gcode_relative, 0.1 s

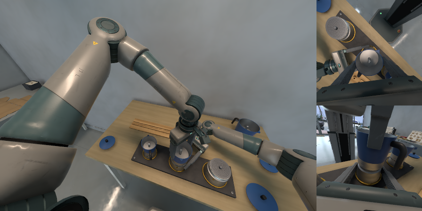R 421 -18 45, -75 57 -35, 60 80 0, 88. L 419 -15 156, 0 0 -100, -75 66 0, 99. Base. Camera 139 21 640, 75 21 -63, 26 -96 0

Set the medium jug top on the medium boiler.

T1 G91 G1 X0.0 Y0.0 Z0.0 A0.0 B0.0 C0.0 S78.3
T2 G91 G1 X0.0 Y0.0 Z0.0 A0.0 B0.0 C0.0 S89.7
